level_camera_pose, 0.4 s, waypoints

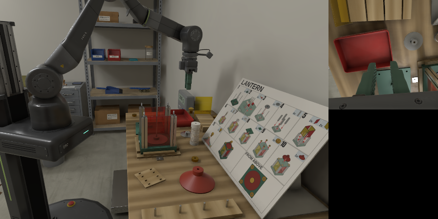R 115 209 952, -1 100 -1, 11 0 -99, 22. Base. Camera 406, 1 32 95, 100 -3 0
R529552488499600499511500401022 B500500500

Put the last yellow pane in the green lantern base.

R550556512500600500507500400022
